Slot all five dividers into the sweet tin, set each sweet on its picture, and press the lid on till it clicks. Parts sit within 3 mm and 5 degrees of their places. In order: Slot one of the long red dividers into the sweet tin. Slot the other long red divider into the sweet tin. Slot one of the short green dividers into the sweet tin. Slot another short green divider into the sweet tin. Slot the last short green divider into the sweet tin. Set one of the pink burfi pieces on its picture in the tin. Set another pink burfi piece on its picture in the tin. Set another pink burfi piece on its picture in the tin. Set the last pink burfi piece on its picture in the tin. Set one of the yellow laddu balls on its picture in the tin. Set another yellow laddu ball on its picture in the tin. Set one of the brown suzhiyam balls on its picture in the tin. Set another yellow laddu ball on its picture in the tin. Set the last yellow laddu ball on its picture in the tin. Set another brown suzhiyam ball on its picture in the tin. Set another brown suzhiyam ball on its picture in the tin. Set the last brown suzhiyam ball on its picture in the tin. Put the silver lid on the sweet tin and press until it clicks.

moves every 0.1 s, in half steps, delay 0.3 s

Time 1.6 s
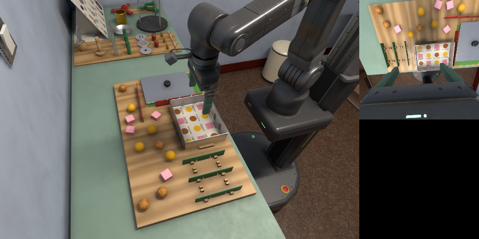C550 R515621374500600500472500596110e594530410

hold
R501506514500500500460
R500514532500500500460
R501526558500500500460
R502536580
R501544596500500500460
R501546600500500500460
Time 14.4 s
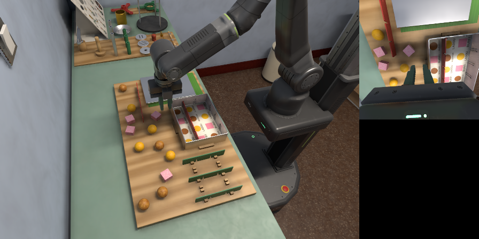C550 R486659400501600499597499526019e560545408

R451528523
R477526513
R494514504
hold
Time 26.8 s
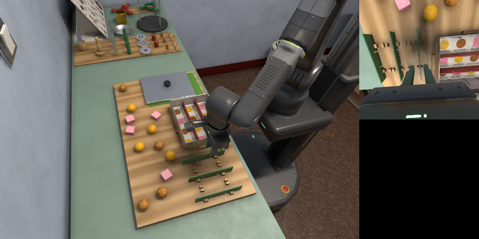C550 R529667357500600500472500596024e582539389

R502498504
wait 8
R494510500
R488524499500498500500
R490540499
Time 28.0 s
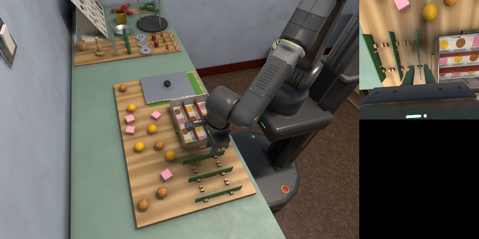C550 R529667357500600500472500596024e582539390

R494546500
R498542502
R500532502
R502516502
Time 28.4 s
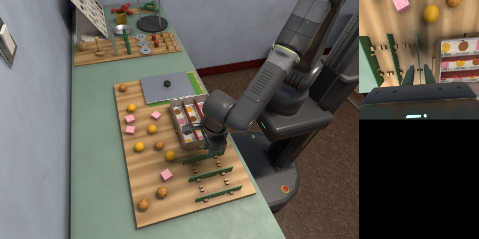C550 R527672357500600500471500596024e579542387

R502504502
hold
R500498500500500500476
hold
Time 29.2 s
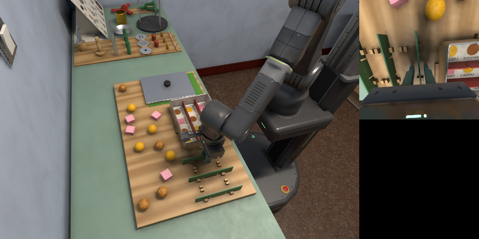C550 R527679357500600500471500596024e575545383

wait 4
R500480502
R500460504
R501430514
R498412530
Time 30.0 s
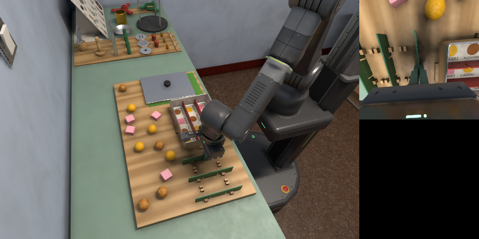C550 R527679357500600500471500596002e575545383

R493416562
R487438591
R484462609
R484482615
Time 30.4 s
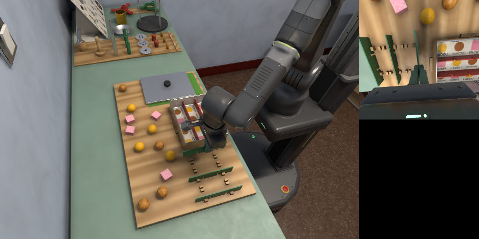C550 R527666360500600500471500596002e581539391

R484494617
R484502617
R484508613
R484514603
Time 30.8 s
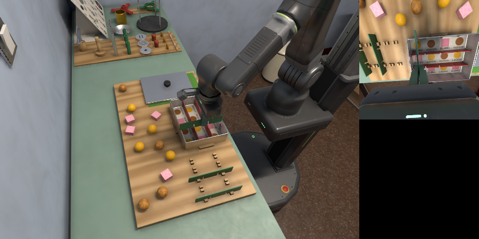C550 R523656382500600499471501596002e585533405

R488518575
R494522544
R499514518
hold
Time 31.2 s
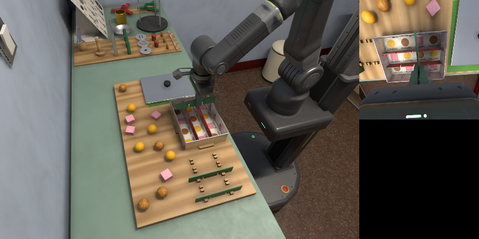C550 R520658406500600499471501596002e583532414

R502500500
hold
hold
hold
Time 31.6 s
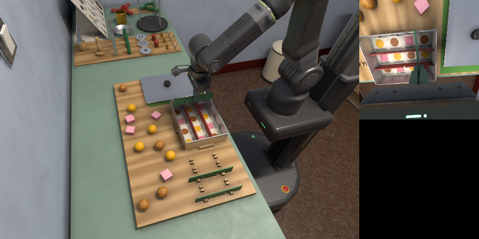C550 R519661412500600500471500596002e581533415

R500500498
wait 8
R502512500498500506505
R500522498495500512500
R500522498495500510500
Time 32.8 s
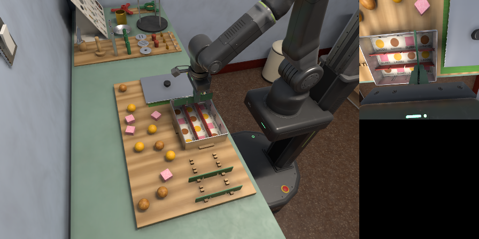C550 R519661411500600500471500596002e580533415

R502516500498500506500
R506514502
R510512503
R506510500502500496500
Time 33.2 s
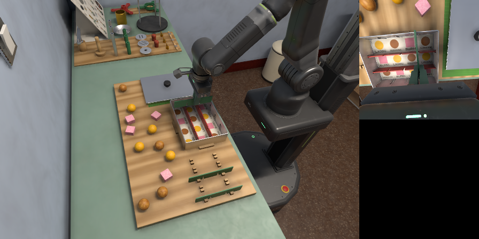C550 R518665411495600498471501596002e579534414

R504512500502500492500
R500520500502500492500
R498526500502500492500
R500532500
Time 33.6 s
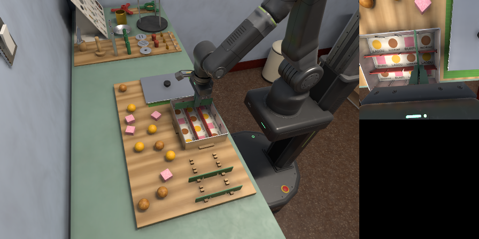C550 R519667411494600498471500596003e578534414

R500534500
R502530500
R502522500
R502512500
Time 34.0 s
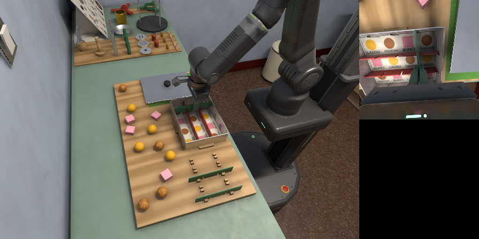C550 R519673411500600500472500596003e571538411

R502504500
hold
hold
R502500500500500500513
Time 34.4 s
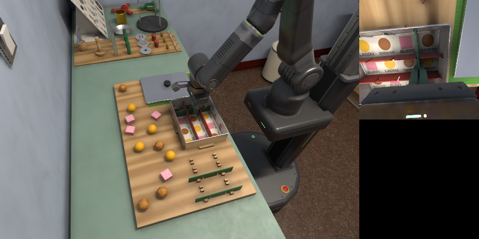C550 R519678411500600500472500596003e567540410

hold
hold
hold
hold
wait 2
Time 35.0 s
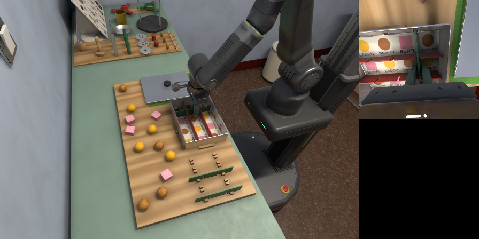C550 R519678411500600500472500596016e566540410

hold
R502482500
R502462500
R502440500
R502430496
R508438470
R513454441500500500508
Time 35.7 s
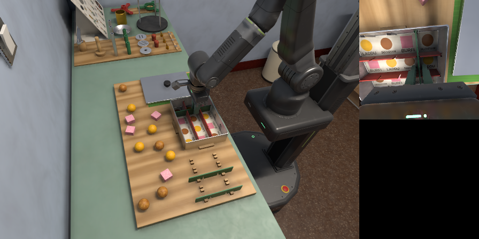C550 R519675411500600500472500596016e570538411

R521470413
R524482395
R526490387
R526494385
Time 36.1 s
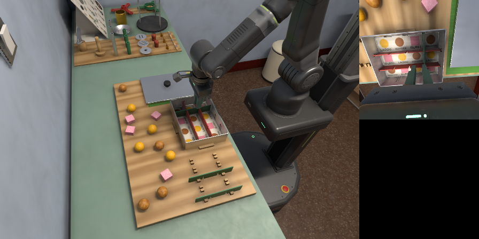C550 R520662405500600500472500596016e581533412

R526498385
R526502385
R526504385
R526508387
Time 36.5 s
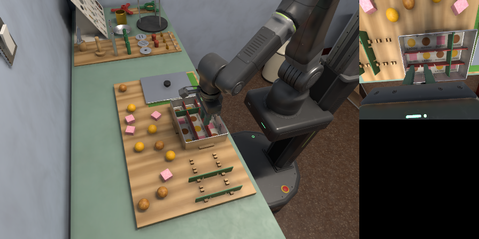C550 R526659381500600500472499596024e585533404

R526516391
R523524401
R516530433
R508530466
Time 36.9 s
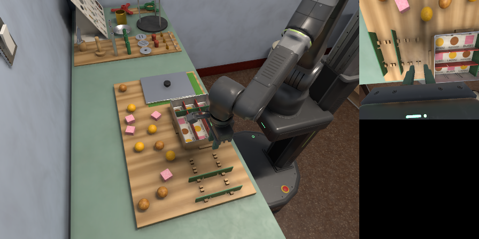C550 R531660356500600501472499596024e586536392

R503518488
hold
hold
hold
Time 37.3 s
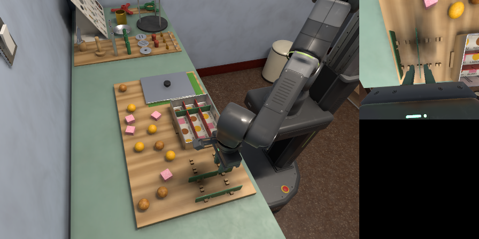C550 R535666340500600500472500596024e585541382

hold
hold
R500498504
hold
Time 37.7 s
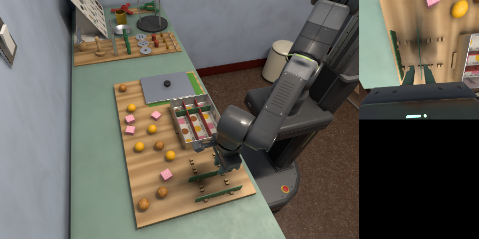C550 R535667340500600500472500596024e585542381

R500498504
hold
R502498502
R502498502
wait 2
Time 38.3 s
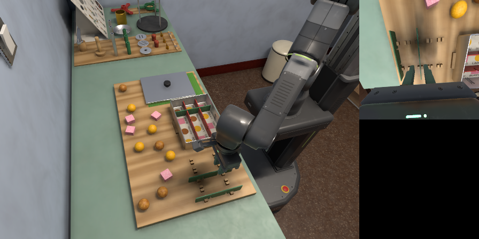C550 R535666340500600500472500596024e584542382

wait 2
R492510502
R486524501
R486540501
R492548502
R498544502
R500532502
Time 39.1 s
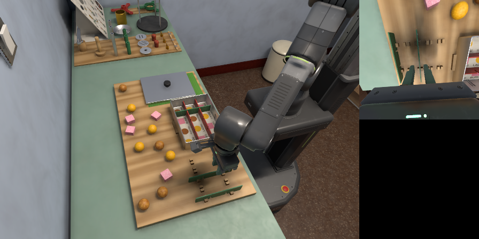C550 R533669340500600500472500596024e583543380

R502516502
hold
hold
R500498502500500502476
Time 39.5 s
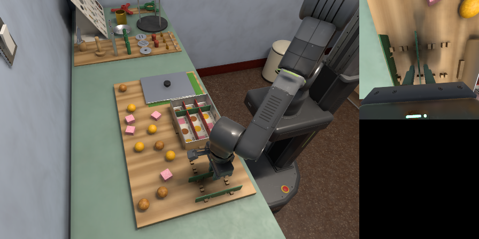C550 R532678340500600500472500596024e578548375

hold
R502500502
hold
hold
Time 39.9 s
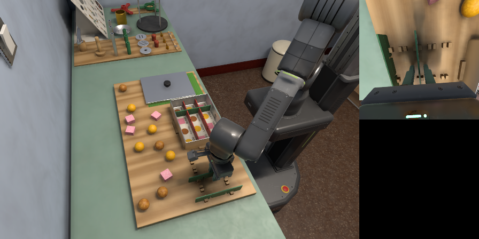C550 R532679340500600500472500596024e578548375

hold
hold
hold
hold
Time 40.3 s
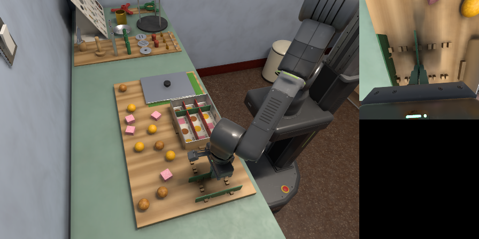C550 R532679340499600500472500596002e578548375

hold
R500484502
R500466504
R500438508
R499418520
R495418548
R492434576
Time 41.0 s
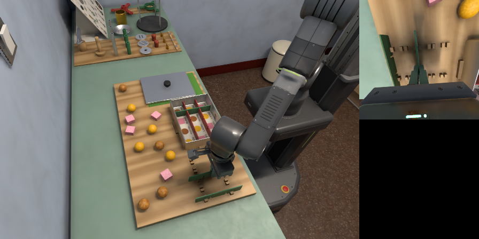C550 R532676340499600500472500596002e579546376

R487454593
R484474601
R484488605
R484496607
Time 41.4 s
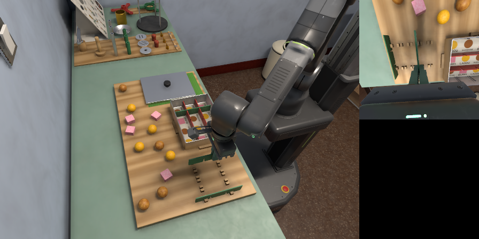C550 R530660349499600500472500596002e586538389

R484500609
R484502607500500500500
R486508601
R487514591
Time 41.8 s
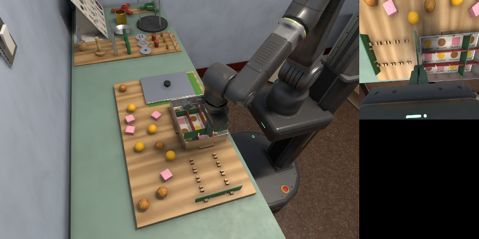C550 R527656372500600500472500596002e587533401

R491518564
R496520536
R497512514
hold
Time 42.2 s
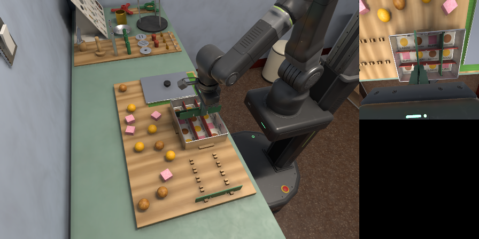C550 R523658394500600499472501596002e585532410

hold
hold
hold
hold
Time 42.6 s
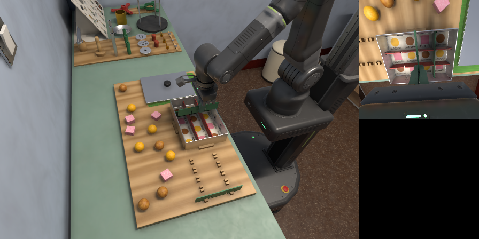C550 R523661398500600500472500596002e583533410

R502500498
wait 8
R500510500500502506505
R498522502497502510500
R500522502497502510500
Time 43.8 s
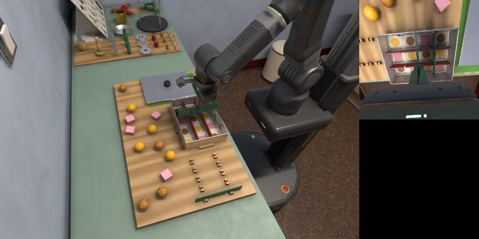C550 R523661398500600500472500596002e583533410

R502516502498500506500
R506512500
R508512502
R506512502502500496500
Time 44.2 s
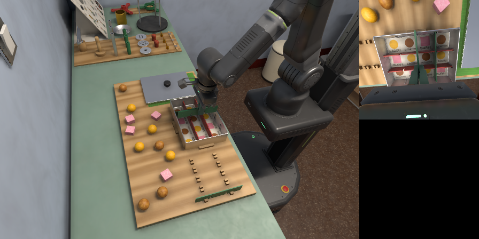C550 R522665398494600498473500596002e582533409

R504514502502500492500
R502520500502500492500
R500526500502500492500
R500532500
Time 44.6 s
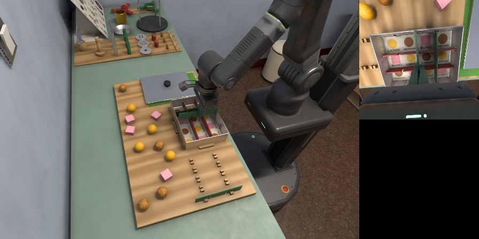C550 R523668398495600499473500596003e580534408

R500536500
R500530500
R502522502
R502512502
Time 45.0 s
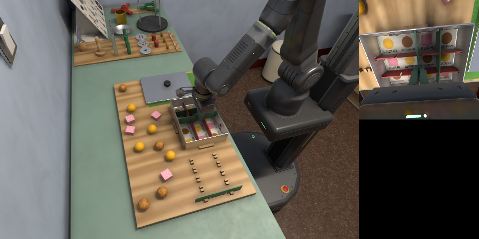C550 R523674398500600500472500596003e574537405

hold
hold
R500500500500500500513
hold
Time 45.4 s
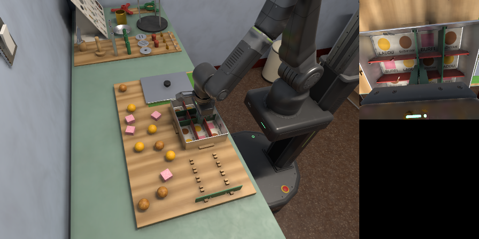C550 R523678398500600500472500596003e570540403

hold
hold
hold
hold
hold
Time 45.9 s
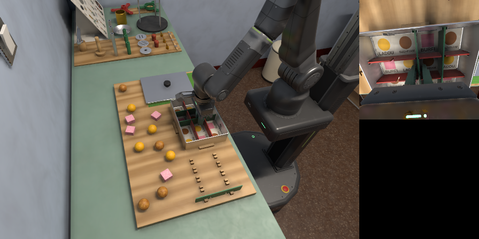C550 R523678398500600500472500596016e570540403

hold
R502484500
R502466500
R502444502
R502432498
R507438480
R512454457500500500508
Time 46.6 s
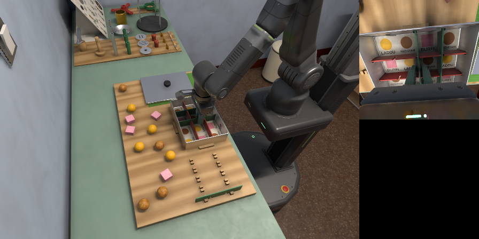C550 R523675398500600500472500596016e572538405

R516470427
R521480405
R524488395
R526492393
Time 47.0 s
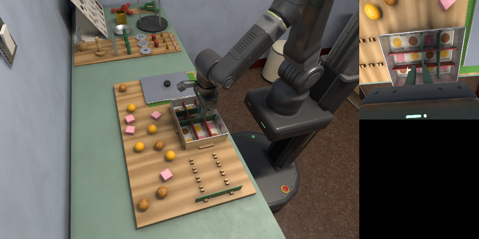C550 R524662394500600500473500596016e583533408

R524496393
R524498393
R524500393
R524502393
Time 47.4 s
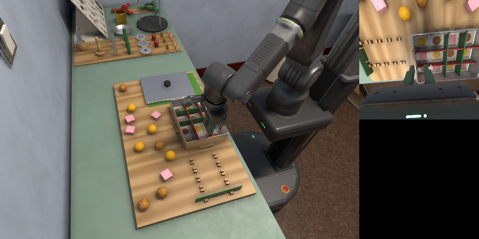C550 R529659372500600501473499596024e586534400

R524506393
R524510395
R523516401
R521522413
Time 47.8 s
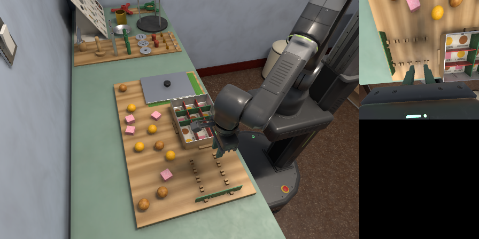C550 R534659348500600501473499596024e587537389

R515526443
R508526472
R502514492
hold
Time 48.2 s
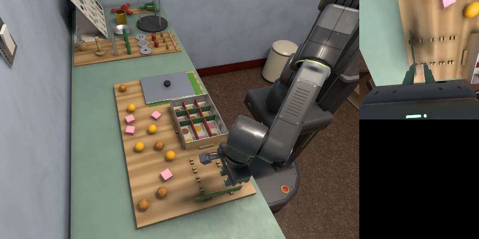C550 R538663326500600501473499596024e587544376

hold
hold
hold
R500500504
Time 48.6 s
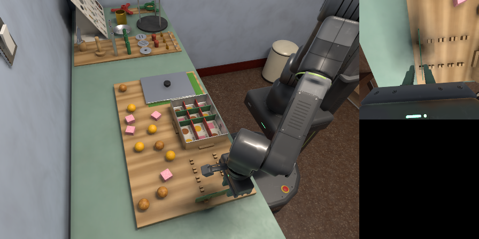C550 R539667322500600500472500596024e587546372

R500498506
hold
R502498502
hold
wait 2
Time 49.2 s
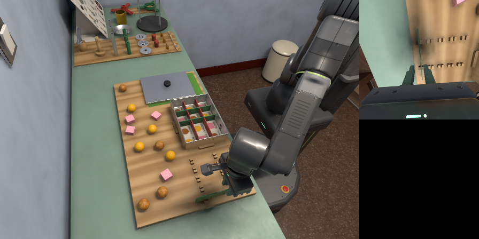C550 R539667323500600500473500596024e586546373

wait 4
R494510506
R488524507
R488538505
R494546504
R498542504500498500500
R500532504
